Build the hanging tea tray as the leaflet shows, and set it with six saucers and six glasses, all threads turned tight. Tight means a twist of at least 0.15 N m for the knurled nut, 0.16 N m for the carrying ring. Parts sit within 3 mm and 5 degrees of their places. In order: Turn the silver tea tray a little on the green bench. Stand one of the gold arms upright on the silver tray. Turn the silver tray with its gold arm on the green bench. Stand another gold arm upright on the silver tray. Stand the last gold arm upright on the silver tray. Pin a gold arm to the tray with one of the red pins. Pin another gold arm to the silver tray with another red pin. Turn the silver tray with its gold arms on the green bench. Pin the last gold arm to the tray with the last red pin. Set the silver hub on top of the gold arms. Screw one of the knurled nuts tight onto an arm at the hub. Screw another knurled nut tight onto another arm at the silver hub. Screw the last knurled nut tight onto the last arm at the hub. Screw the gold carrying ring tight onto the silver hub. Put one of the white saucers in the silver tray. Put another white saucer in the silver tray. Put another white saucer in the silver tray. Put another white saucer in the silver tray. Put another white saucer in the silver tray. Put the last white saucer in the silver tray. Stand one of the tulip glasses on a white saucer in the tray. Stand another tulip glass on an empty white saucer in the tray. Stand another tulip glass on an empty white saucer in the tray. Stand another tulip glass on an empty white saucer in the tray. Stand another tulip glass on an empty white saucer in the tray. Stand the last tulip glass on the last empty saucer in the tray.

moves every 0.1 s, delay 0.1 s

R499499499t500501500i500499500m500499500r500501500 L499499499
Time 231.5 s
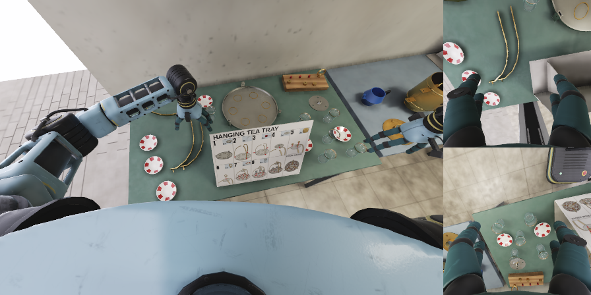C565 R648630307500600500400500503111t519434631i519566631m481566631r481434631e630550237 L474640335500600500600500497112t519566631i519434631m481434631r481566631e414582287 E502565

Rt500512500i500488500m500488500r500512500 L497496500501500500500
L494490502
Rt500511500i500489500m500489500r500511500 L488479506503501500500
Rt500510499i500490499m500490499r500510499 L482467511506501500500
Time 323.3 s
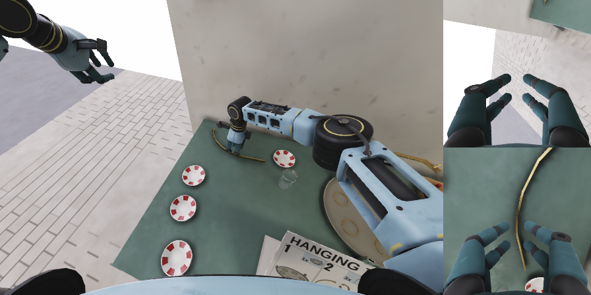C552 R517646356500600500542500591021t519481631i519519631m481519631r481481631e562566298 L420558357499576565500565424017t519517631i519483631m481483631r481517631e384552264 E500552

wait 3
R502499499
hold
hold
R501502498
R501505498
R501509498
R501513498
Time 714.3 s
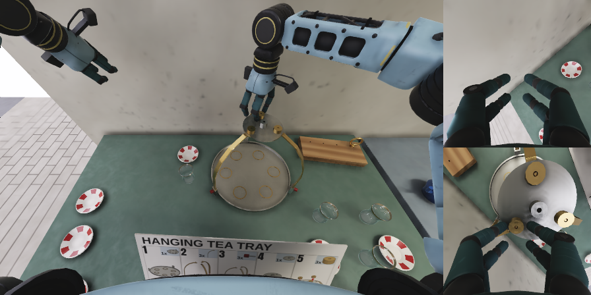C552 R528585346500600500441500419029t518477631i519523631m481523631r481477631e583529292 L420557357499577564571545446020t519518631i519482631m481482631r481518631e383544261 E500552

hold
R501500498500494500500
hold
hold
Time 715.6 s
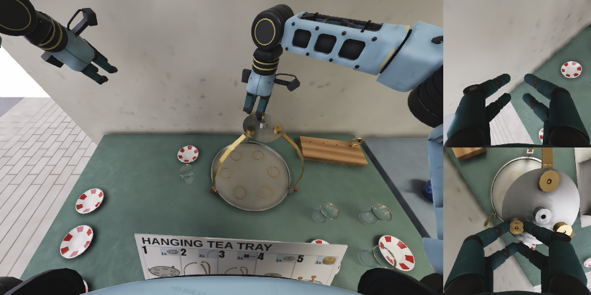C552 R528585345500600500460500408016t519483629i519516630m481505626r481495625e584530292 L420557357499577564571545446020t519518631i519482631m481482631r481518631e383544261 E500552

R502498502500519500500r500523485
R502499502501524500500
R503499502501526500500
R503499502500526500500
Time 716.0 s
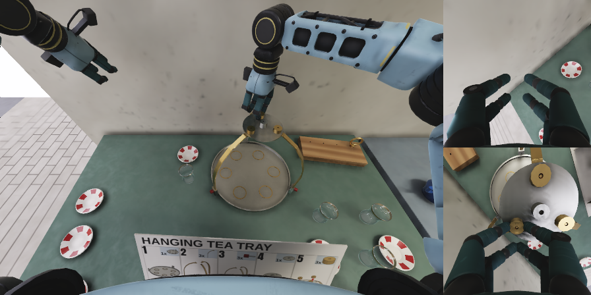C552 R528585346500600500442500418016t518483629i519516630m481505626r481495626e583530292 L420557357499577564571545446020t519518631i519482631m481482631r481518631e383544261 E500552

R503499502500526500500
R504499502500526500500e496496500
R504499501500526500500
R504498501500527500500
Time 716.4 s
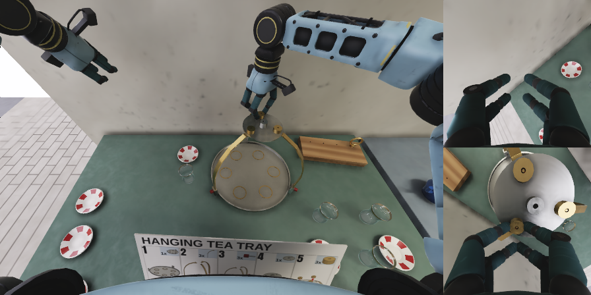C552 R529585347500600500421500439016t518483629i519516630m481505626r481495626e583529292 L420557357499577564571545446020t519518631i519482631m481482631r481518631e383544261 E500552

R504498501500526500500
R504499501500526500500
R504499500500523500500
R503499500500518500500
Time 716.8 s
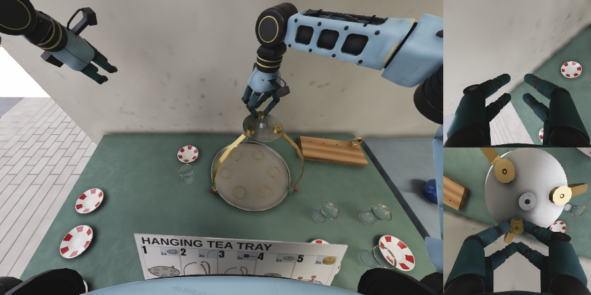C552 R530585348500600500407500464016t518483629i519516630m481505626r481495626e583528292 L420557357499577564571545446020t519518631i519482631m481482631r481518631e383544261 E500552

R503499500500513500500
R502499499500511500500
R502498499500510500500
R502499499500509500500e497496500
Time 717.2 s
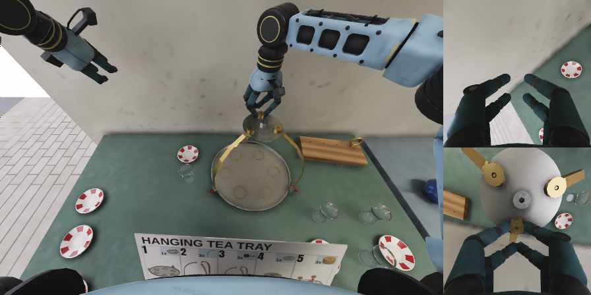C552 R531585348500600500402500479016t518483629i519516630m481505626r481495626e584528292 L420557357499577564571545446020t519518631i519482631m481482631r481518631e383544261 E500552

R502499499500509500500
R502499499500509500500
R502498499500509499500
R502498499500509499500
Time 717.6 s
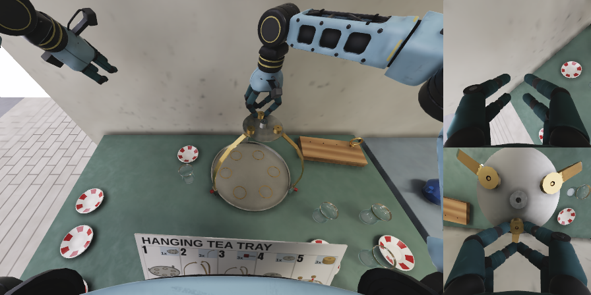C552 R532585348500600500401500489016t518483629i519516630m481505626r481495626e583527291 L420557357499577564571545446020t519518631i519482631m481482631r481518631e383544261 E500552

R500500499500498500500
hold
hold
hold
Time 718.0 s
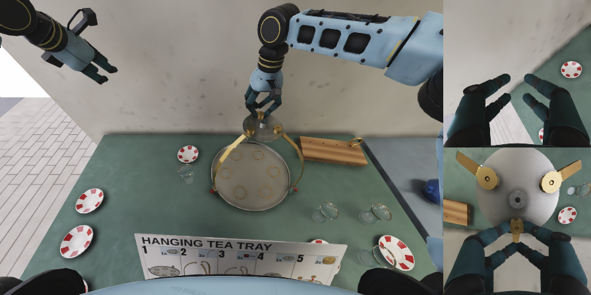C552 R532585348500600500401500489016t518483629i519516630m481505626r481495626e583527291 L420557357499577564571545446020t519518631i519482631m481482631r481518631e383544261 E500552

hold
R501499499500504500500
R502499499500507500500
R502499499500510500500
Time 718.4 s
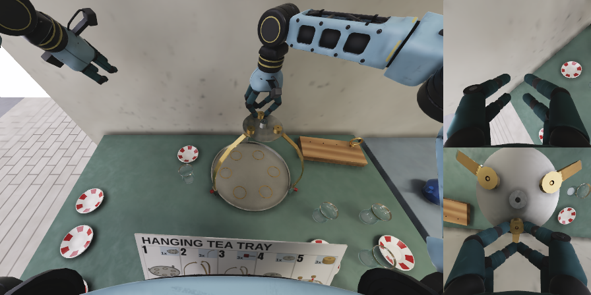C552 R532585348500600500401500489016t518483629i519516630m481505626r481495626e583527292 L420557357499577564571545446020t519518631i519482631m481482631r481518631e383544261 E500552

R502499499500510500500
R502499499500508500500
hold
hold
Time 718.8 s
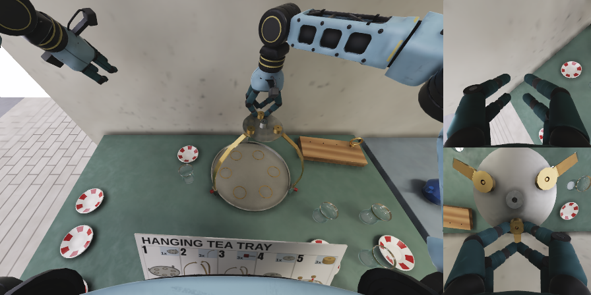C552 R532585348500600500400500500016t518483629i519516630m481505626r481495626e584527291 L420557357499577564571545446020t519518631i519482631m481482631r481518631e383544261 E500552

hold
hold
R502499498500506500500
R502499498500510500500
R502499498500510500500
